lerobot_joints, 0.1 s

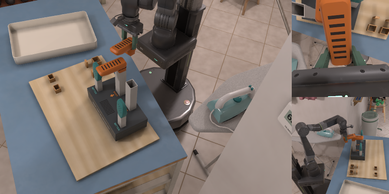R joints -27 14 75 2 84 23, 482 149 326, 10 9 -99, 7 -99 -8, 49. Torso joints 422. Base. Camera 1171 887 1278, -45 -40 -80, -72 69 6
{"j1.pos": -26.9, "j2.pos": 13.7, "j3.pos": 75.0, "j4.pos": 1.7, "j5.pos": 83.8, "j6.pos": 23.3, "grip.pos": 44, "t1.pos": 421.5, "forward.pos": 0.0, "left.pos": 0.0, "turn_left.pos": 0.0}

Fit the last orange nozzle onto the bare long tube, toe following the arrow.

{"j1.pos": -32.2, "j2.pos": 18.1, "j3.pos": 69.2, "j4.pos": 0.8, "j5.pos": 86.0, "j6.pos": 31.0, "grip.pos": 35, "t1.pos": 421.5, "forward.pos": 0.0, "left.pos": 0.1, "turn_left.pos": 0.0}
